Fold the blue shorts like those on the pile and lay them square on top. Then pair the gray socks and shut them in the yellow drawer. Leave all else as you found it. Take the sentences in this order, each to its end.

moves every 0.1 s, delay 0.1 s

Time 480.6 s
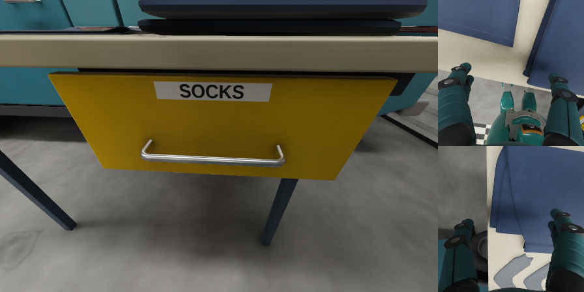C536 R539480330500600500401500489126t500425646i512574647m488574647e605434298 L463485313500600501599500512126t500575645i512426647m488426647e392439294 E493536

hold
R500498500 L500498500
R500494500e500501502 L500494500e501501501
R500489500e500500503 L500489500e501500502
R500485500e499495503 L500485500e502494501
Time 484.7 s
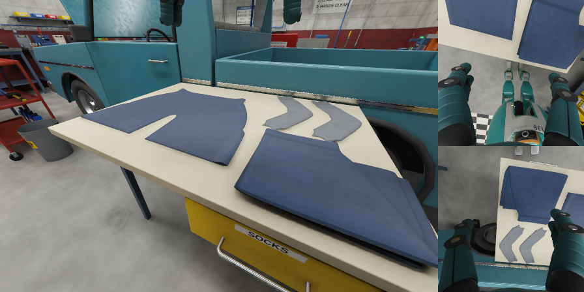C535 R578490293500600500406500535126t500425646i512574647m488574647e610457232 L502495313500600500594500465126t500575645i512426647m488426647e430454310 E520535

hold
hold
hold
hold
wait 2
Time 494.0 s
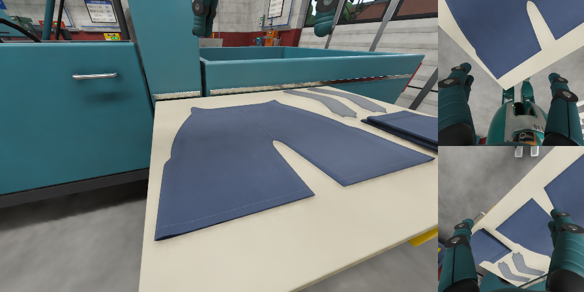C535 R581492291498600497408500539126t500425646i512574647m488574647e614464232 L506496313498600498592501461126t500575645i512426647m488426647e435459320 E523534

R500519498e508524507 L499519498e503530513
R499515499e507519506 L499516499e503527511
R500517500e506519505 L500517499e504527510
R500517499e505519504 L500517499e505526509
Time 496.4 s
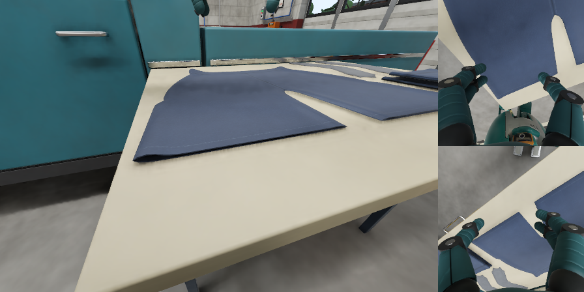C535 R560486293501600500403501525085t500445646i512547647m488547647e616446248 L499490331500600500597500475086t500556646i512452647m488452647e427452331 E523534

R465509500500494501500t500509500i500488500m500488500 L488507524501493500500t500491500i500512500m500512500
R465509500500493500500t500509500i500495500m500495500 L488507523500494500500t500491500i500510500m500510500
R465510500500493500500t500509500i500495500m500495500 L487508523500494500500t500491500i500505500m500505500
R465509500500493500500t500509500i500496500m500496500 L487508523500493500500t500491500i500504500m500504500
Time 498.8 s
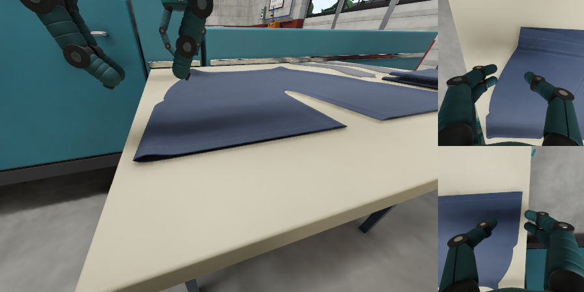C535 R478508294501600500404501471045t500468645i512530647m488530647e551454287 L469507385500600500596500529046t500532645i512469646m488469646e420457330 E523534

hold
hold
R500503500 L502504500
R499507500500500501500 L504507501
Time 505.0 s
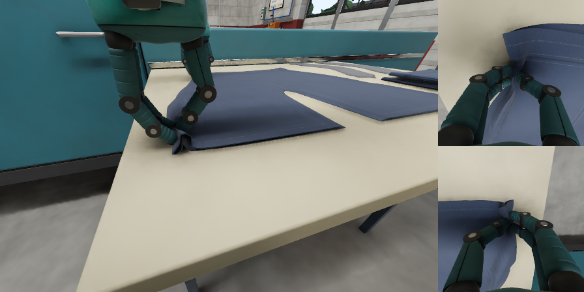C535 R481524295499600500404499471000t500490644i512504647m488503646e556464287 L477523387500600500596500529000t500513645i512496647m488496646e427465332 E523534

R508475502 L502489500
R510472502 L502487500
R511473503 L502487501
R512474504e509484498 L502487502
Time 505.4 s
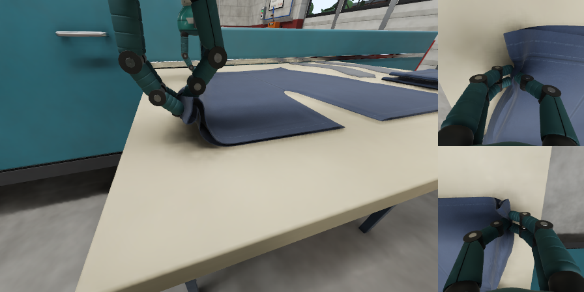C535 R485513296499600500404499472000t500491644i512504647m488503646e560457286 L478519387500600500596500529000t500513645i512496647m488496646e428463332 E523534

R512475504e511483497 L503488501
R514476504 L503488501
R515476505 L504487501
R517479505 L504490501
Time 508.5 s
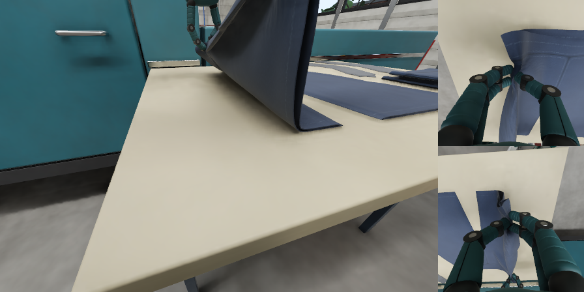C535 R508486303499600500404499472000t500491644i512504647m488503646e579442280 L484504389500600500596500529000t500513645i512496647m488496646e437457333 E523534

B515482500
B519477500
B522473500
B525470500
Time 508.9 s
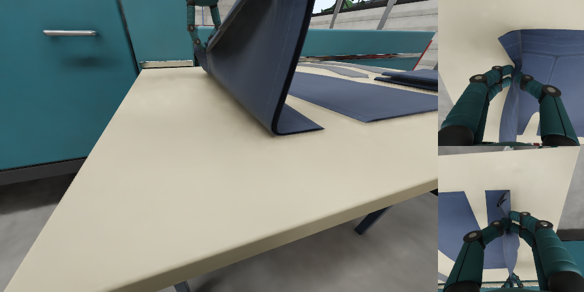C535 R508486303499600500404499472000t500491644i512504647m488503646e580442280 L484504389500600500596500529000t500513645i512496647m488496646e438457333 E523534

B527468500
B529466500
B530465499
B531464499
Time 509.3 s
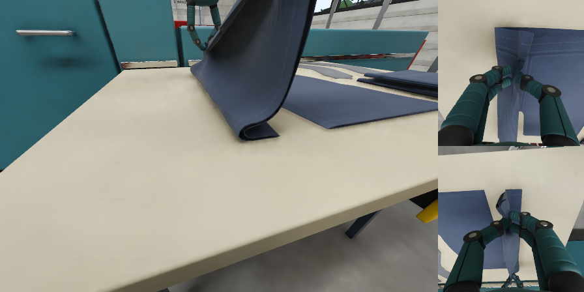C535 R508486303499600500404499472000t500491644i512504647m488503646e580442280 L484504389500600500596500529000t500512645i512496647m488496646e439457334 E523534

B530464500
B530464500
B528466500
B527468500
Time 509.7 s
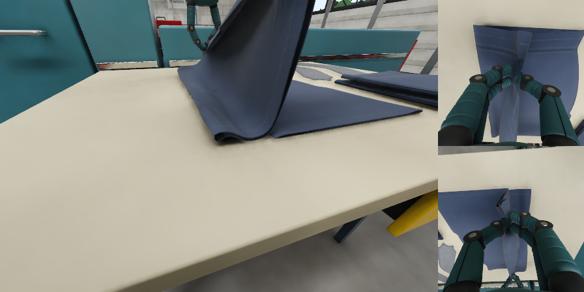C535 R508486303499600500404499472000t500491644i512504647m488503646e578442279 L484504389500600500596500529000t500512645i512496647m488496646e436456333 E523534

B524471500
B521474500
B518479500
B515483500
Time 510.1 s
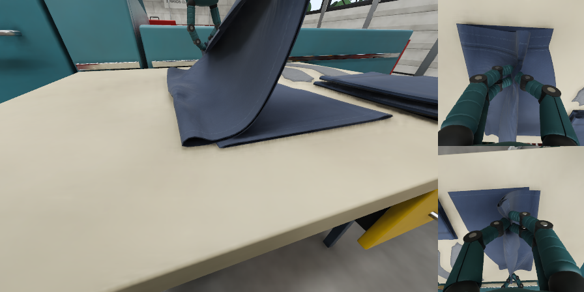C535 R508486303499600500404499472000t500491644i512504647m488503646e579442280 L483504389500600500596500529000t500512645i512496647m488496646e437456333 E523534

B511488500
B506492500
hold
hold
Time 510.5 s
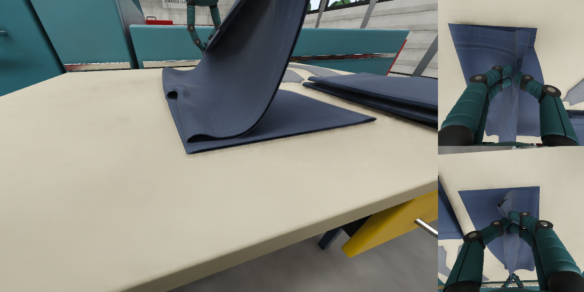C535 R508486303499600500404499471000t500491644i512504647m488503646e577442279 L483504389500600500596500529000t500512645i512496647m488496646e436456333 E523534

hold
hold
hold
hold
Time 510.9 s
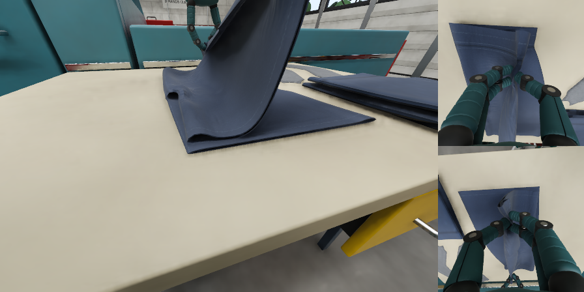C535 R508486303499600500404499472000t500491644i512504647m488503646e578442279 L484504389500600500596500529000t500512645i512496647m488496646e436456333 E523534

hold
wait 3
R499500500 L499500500
R498500499 L498500499 B501499500
R496500499 L496500499 B503497500
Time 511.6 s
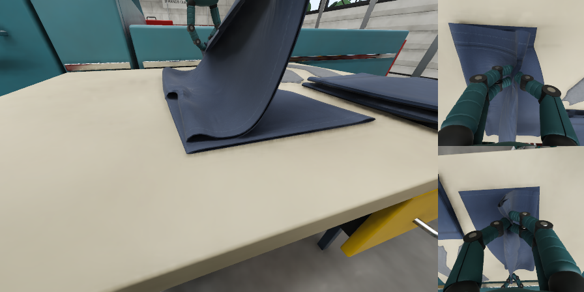C535 R508486303499600500404499472000t500491644i512504647m488503646e577442279 L483504389500600500596500529000t500512645i512496647m488496646e436457333 E523534

R495500498 L495500499 B504495500
R494500498 L494500498 B505494500
R492500497 L492499497 B505493500
R490500497 L490500497 B506492500
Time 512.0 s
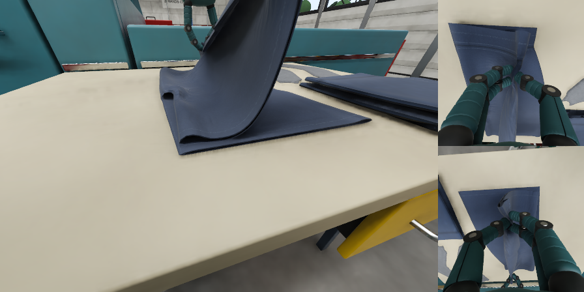C535 R505486302499600500404499472000t500491644i512504647m488503646e575441280 L481504388500600500596500529000t500512645i512496647m488496646e432456332 E523534

R489500496 L488500497 B507491500
R488500496 L488500497 B508490500
R487500496 L487500496 B509490500
R486500496 L486500495 B510489500
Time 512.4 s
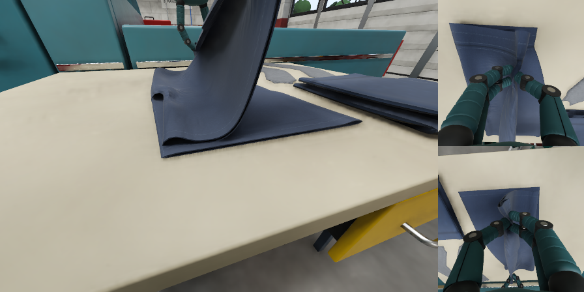C535 R500486300499600500404499471000t500491644i512504647m488503646e571441282 L476504387500600500596500529000t500512645i512496647m488496646e426457332 E523534

R486500496 L485500496 B510488500
R486500496 L485500496 B510488500
R485499495 L486499495 B510488500
R484500495 L485499496 B510488500
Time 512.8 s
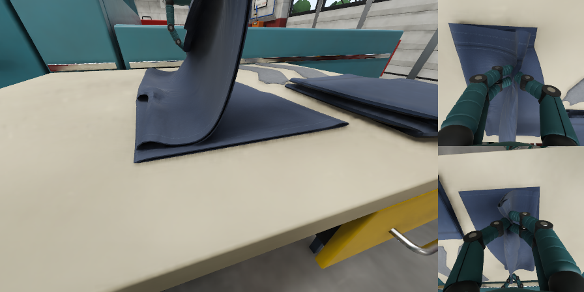C535 R494486298499600500404499472000t500491644i512504647m488503646e565440283 L469504385500600500596500529000t500512645i512496647m488496646e420456330 E523534

R485500495 L484500496 B510488500
R486500495 L485500495 B510488500
R485500495 L486500495 B510488500
R486500496 L486500496 B509488500
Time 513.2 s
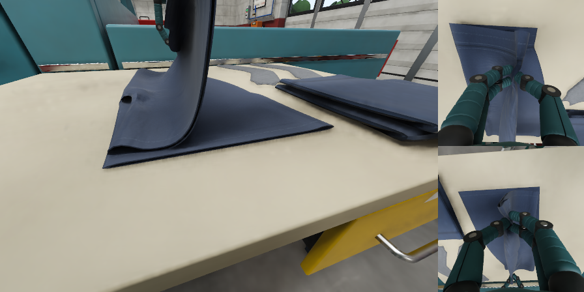C535 R488486297499600500404499472000t500491644i512504647m488503646e560440284 L463504383500600500596500529000t500512645i512496647m488496646e414456328 E523534

R487500496 L487500497 B509489500
R488499496 L488500496 B508490500
R489500496 L489500497 B507491500
R490500497 L490500497 B507492500
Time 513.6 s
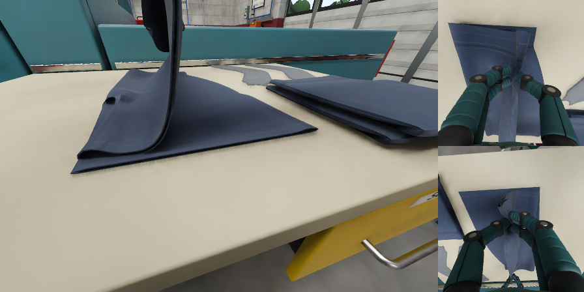C535 R481486295499600500404499472000t500491644i512504647m488503646e554439284 L457504381500600500596500529000t500512645i512496647m488496646e408455326 E523534

R491500497 L491499497 B506493500
R493500498 L493500498 B505494500
R495500498 L494500499 B504496500
R496499499 L496500499 B502497500
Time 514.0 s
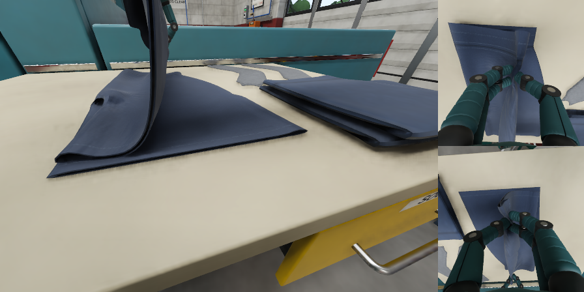C535 R478486294499600500404499472000t500491644i512504647m488503646e551439284 L453504380500600500596500529000t500512645i512496647m488496646e405455324 E523534

R497500500 L497500500 B501498500
R499500499
R500500499
L500500500
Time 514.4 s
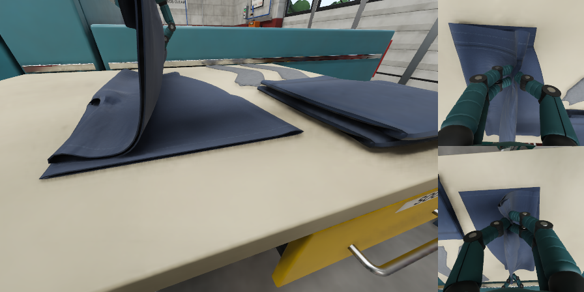C535 R477486293499600500404499472000t500491644i512504647m488503646e550439284 L452504380500600500596500529000t500512645i512496647m488496646e404455324 E523534

hold
hold
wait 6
R504504501499500502500 L501501500500500502500
R509508502499500504500 L502502500499500504500
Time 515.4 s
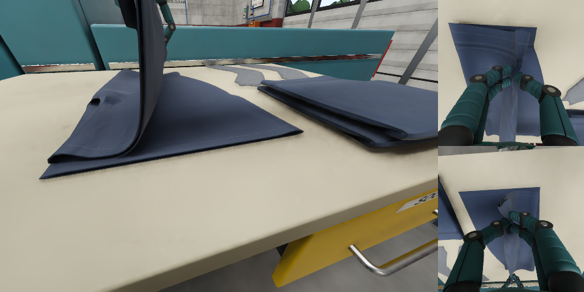C535 R477486293499600500404499471000t500491644i512504647m488503646e550439284 L452504380499600500596501529000t500512645i512496647m488496646e404455324 E523534

R514512504498500507500 L503504501499500506500
R517515505497500509500 L503505501499500508500
R518517506497500509500 L504506501499500509500
R517517506497500509500 L504506501499500509500
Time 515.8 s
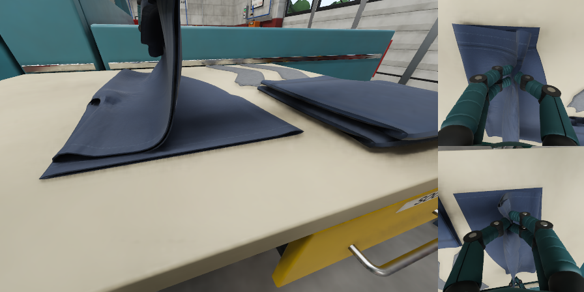C535 R483492295488599496405487472000t500491644i512504647m488503646e561446285 L453506380489599498595511529000t500512644i512496647m488496646e408456326 E523534

R516516505497500509500 L503506501499501509500
R516516505497500509500 L503506501499501509500
R515515505497500509500 L504505501499500509500
R515514505498500509500 L504505501499500509500
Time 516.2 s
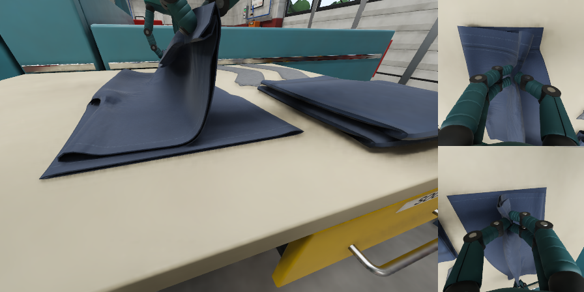C535 R490499297474596492408473473000t500491644i512504647m488503646e574457283 L455509381476597497593524528000t500512644i512496647m488496646e416457329 E523534

R514514504498500509500 L503505501499500509500e518499505
R513514504497500509500 L503506501498501509500e519495504
R513513504497499509500 L503505501498501509500e520495504
R513513504497500509500 L503505501499501509500e521494504
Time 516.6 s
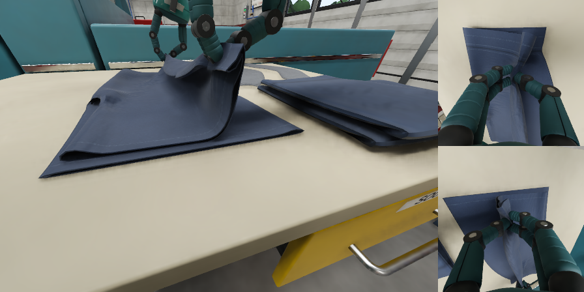C535 R496505299460591488413458474000t500491644i512504647m488503646e587469277 L456511381461592495588539526000t500512644i512496647m488496646e426456332 E523534

R512513504497500509500 L503505501499500509500e521496503
R511512503497500509500 L504505501498500509500e523497502
R511512503497500509500 L503506500498501509500e524497503
R511511504498500509500 L503505501499501509500e523499502
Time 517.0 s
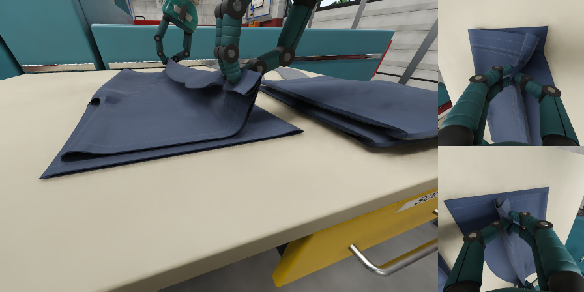C535 R501511301447584484420445476000t500491644i512504647m488503646e594478272 L457514381449586493582551524000t500512644i512496647m488497646e436454333 E523534

R511511504497500509500 L503506501499501509500e522503501
R510511503497500509500 L503506501499501509500e523504501
R508510503498500508500 L503505501499500509500e523503499
R507508502498500507500 L502504501499500507500e519504499
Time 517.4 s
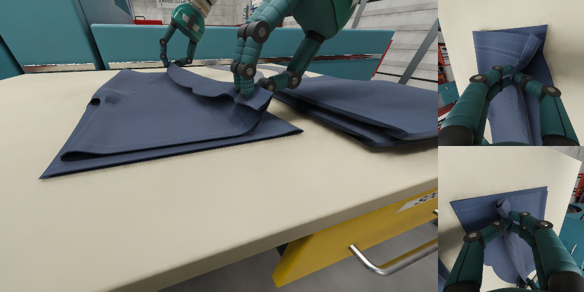C535 R505515302437575481428434478000t500491644i512504647m488503646e598486266 L458516382438578492575562523000t500512644i512496647m488497646e446455333 E523534

R505506501498500506500 L501503500499501505500e513505500
R503504501499500504500 L501502500499500504500
hold
R501501500 L500501500
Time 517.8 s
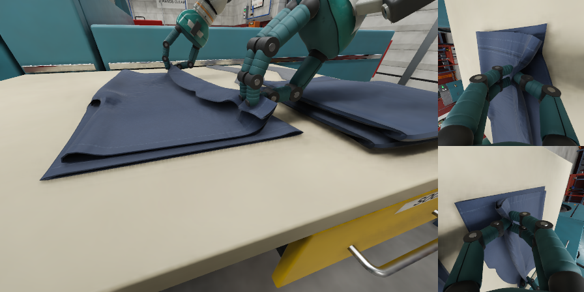C535 R507518302432571480432429479000t500491644i512504647m488503646e599490263 L459517382433574490571567522000t500512644i512496647m488497646e450458332 E523534

hold
hold
hold
R500500500499500500500t500527483m500479487 Lt500472484i500524486m500522487
Rt500518490i500487492m500489493 L499500501500501500500t500481490i500514491m500512492
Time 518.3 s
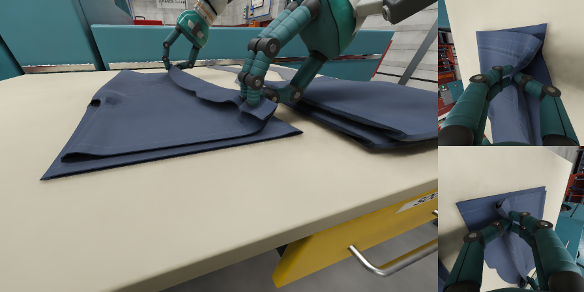C535 R507518302432571480432429479000t500491644i512504647m488503646e599489264 L459517382433574491571567522000t500512644i512496647m488497646e450458332 E523534

R499499500t500498498i500507498m500509499 Lt500500498i500493498m500492499
Rt500483501i500521500m500522501 L500499500t500514501i500479499m500478500
R500499500500500499500t500479502i500523500m500524501 L501499500501500499500t500518502i500477500m500476501
R501499500500500498500t500482502i500519501m500519501 L501499500t500517502i500481501m500481501
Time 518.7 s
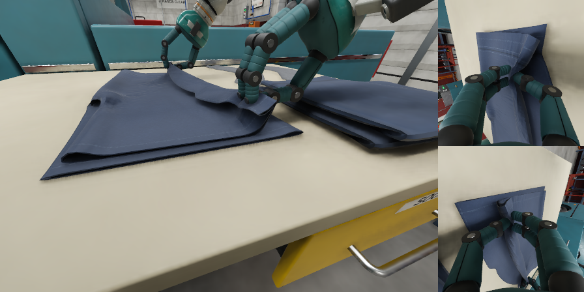C535 R507517302432571479432429480005t500488643i512510645m488511646e599489264 L458517382433574491571567521007t500514643i512490645m488490645e450457332 E523534

R501498500501500497500t500492501i500508500m500508500 L501498500501501498500t500507501i500492501m500492501
R502498500501500497500t500499500 L502498501502501498500m500498500
R502497501501500497500 L502498501502501498500t500499500
R502497501501500497500t500501500m500499500 L503498501501501498500m500501500
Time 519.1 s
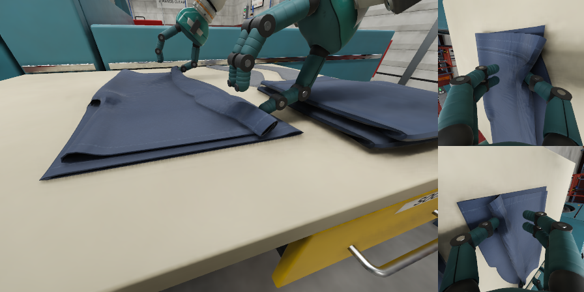C535 R507517302435574480429432479039t500471645i512528646m488528647e599487265 L459516382435576494573564522040t500529646i512472647m488472647e447456332 E523534

R503498501501500497500 L503498501501501498500
R503498501501500497500 L504498501502501498500
R504497501501500496500 L505498501503501496500
R506497501502500494500 L506497502504501494500
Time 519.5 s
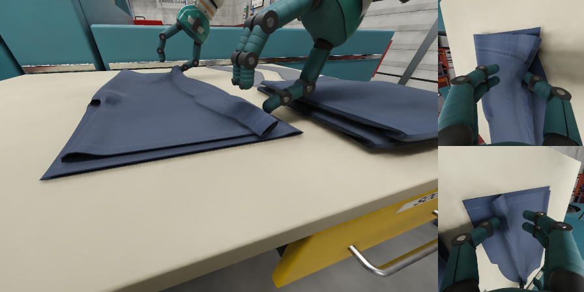C535 R509516303439577481426436478038t500472645i512527646m488527647e599484266 L461515383438578497576561522039t500528645i512473647m488473647e446454332 E523534

R508497502503500492500 L508497503504501493500
R509497503502500492500 L510498503505501493500
R510498503502500492500 L511498503505501493500
R511497503502500492500 L511498503504502493500
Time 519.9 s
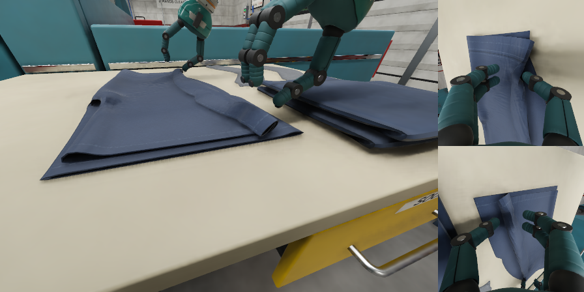C535 R512515304447583484420444476038t500472645i512527646m488527647e599480267 L464515384445584503581553525039t500528645i512473647m488473647e443452332 E523534

R510496503502500493500 L511497503504502493500
R509496504503500492500 L510496502505501493500
R508495504503500491500e498484505 L509495501503500492500
R507493504503500491500e497482506 L508493500502500491500
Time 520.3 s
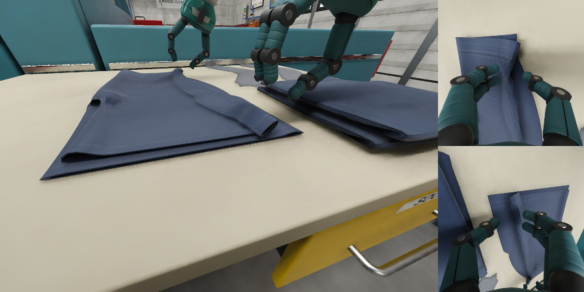C535 R517513305459590487414457474038t500472645i512527646m488527647e599473269 L470513385456589510588541526039t500528645i512473647m488473647e439450332 E523534

R506490504503500491500e496482506 L507490499501500491500
R505488504503500491500 L507487498501500491500
R504485504502500491500 L508486497501500491500
R505483505502500491500 L507484497501499492500
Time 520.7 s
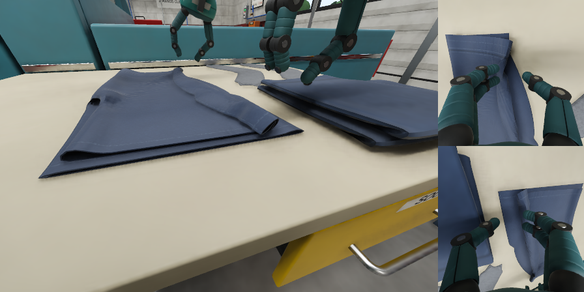C535 R520508307471595491409470473038t500472645i512527646m488527647e596465272 L473508384468594512592528527039t500528645i512473647m488473647e433446331 E523534

R505482505503500491500 L507481496501499491500
R504481505503500490500 L508480495501500491500e488489496
R502479505503500490500 L507479494501500491500e488486495
R502479505503500492500 L506480494501499492500e490489496
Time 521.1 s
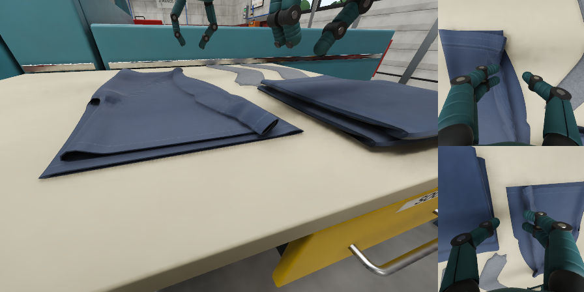C535 R522500310485599495405485472038t500472645i512527646m488527647e592456274 L477500382481597514595515528039t500528645i512473647m488473647e428442330 E523534

R502487503501500495500 L503487497e494497498
L501495499500500499500e497500499
R500500501500500500500 Le499498499
hold
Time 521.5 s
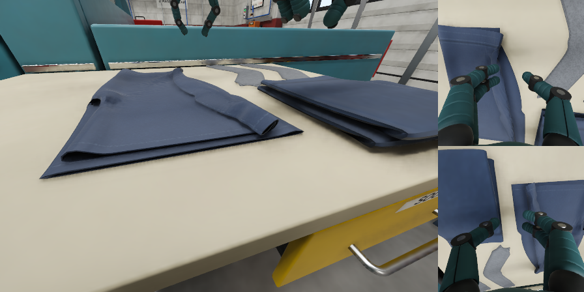C535 R523495311492600497404491472038t500472645i512527646m488527647e590453275 L478495381486598514595509528039t500528645i512473647m488473647e426441329 E523534

hold
R493501500502498496500t500495500i500504500m500505500 L497500496500500495500t500504500i500496500m500496500
R486501500504496492500t500487500i500512500m500513500 L494500492500499491500t500513500i500488500m500487500
R482500499504495491500t500479500i500520500m500521500 L492500491500499489500t500520500i500480500m500479500
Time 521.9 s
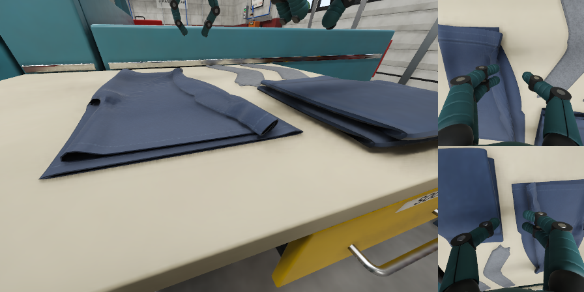C535 R521496311495600499405495470042t500470645i512529646m488529647e586451277 L477495380491599514596505529042t500530645i512471647m488471647e421440328 E523534

R483500499504495491500t500479500i500522500m500522500 L493501491500499489500t500522500i500478500m500478500
R486501500504495491500t500485500e478483507 L494501491500499490500
R486501500504495491500e478478505 L494501491500499490500
R486501499504495491500e478484505 L494501491500499489500
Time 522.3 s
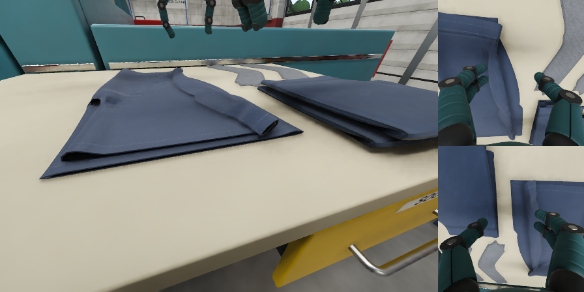C535 R515496311509599505408511463086t500447646i512551647m488551647e576444281 L475496376506599515595490530087t500553646i512449647m488449647e409441324 E523534

R486502499504495491500e478490505 L494501492500499489500
R488502500505495492500e479490504 L495502492500499490500
R489502500505495492500e479486502 L496502492500499490500
R489502499504496491500e477481500 L497501493500498489500
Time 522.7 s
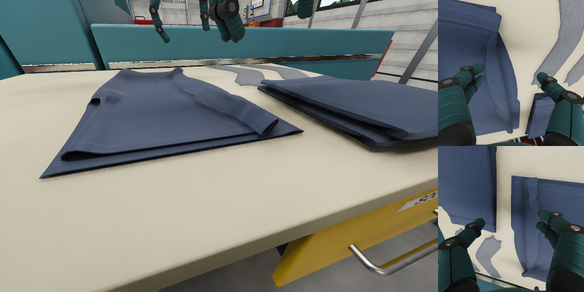C535 R509497311522597513413525457090t500446646i512553646m488553647e566439282 L473497372522596515591474531090t500554646i512447647m488448647e399442319 E523534

R490503499504496491500 L496504492499499489500
R491502500504495491500 L496502493500499490500
R492503500504495492500e478491500 L497503494500499491500
R492506499502497495500e482488498 L499505493500499494500
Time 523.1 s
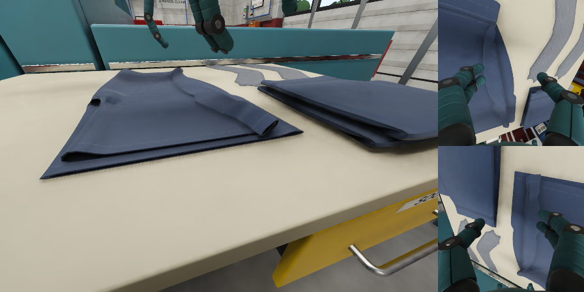C535 R505498311534592520421539453090t500446646i512553646m488553647e556434282 L472497369536592516586461533090t500554646i512447647m488448647e392444314 E523534

R493509499e488494499 L500508492
R494512500e492501501 L500512493
R494516500e492507503 L500516493
R494518500e494511504 L500517493
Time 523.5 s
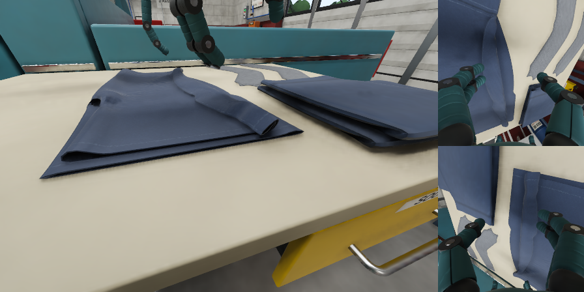C535 R502502311536591522423542452090t500446646i512553646m488553647e552434283 L472502366539591516584457534090t500554646i512447647m488448647e389444312 E523534

R495519500 L500518494
R496517500 L500516495
R498515500 L501514497
R499513500 L500512498
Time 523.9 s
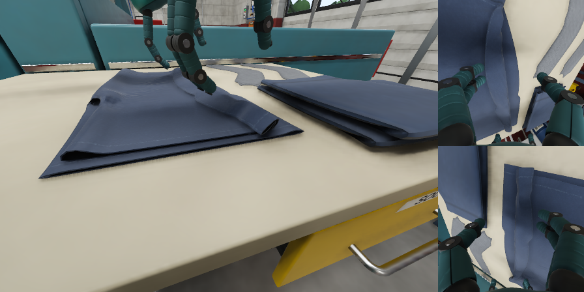C535 R500509311536591522423542452090t500446646i512553646m488553647e550439284 L472509364539590516584457534090t500554646i512447647m488448647e389446312 E523534

R500511500 L500510499
R500510500 L501509500
R501509500 L501509500
R502507501 L501507501
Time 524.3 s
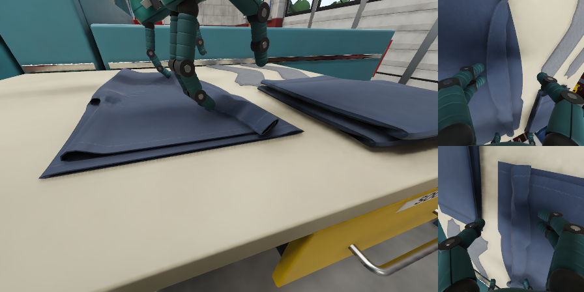C535 R500514311536591522423542452090t500446646i512553646m488553647e550441285 L472513363539591516584458534090t500554646i512447647m488448647e389447313 E523534

R502506501 L501506501
R501504501
hold
hold
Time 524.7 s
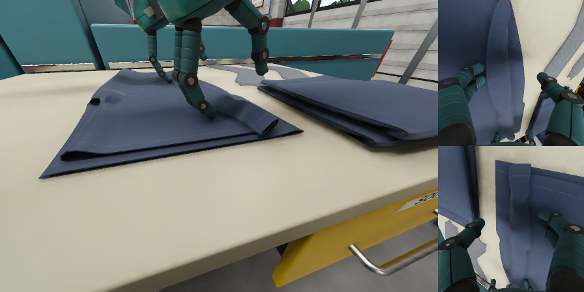C535 R501517311536591522423542452090t500446646i512553646m488553647e550443285 L473515364539591516584457534090t500554646i512447647m488448647e389448313 E523534

hold
R503501501 L500500500500501500500
R506501502 L501501500
R507501503
R507501503 L501501500
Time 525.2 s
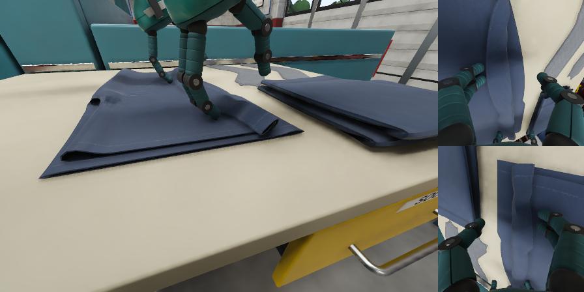C535 R503517312536591522423542452090t500446646i512553646m488553647e552443285 L473515364539591516584457533090t500554646i512447647m488448647e390448314 E523534

R506501503 L502500501499500500500
R505500503 L503500501
R505500503 L505500501
R505500503 L505500502
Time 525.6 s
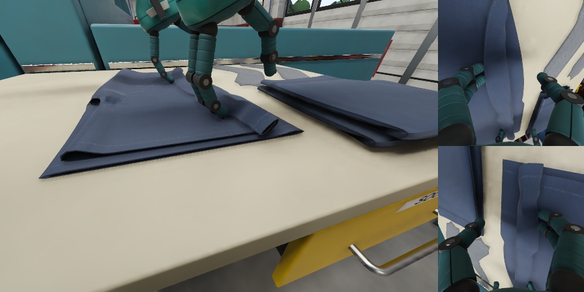C535 R505517313536591522423542452090t500446646i512553646m488553647e554443285 L474516364539591515584458533090t500554646i512447647m488448647e391448314 E523534

R505499503 L505499502
R505498503 L505498502
R505497503 L506497502
R505496503 L506495502
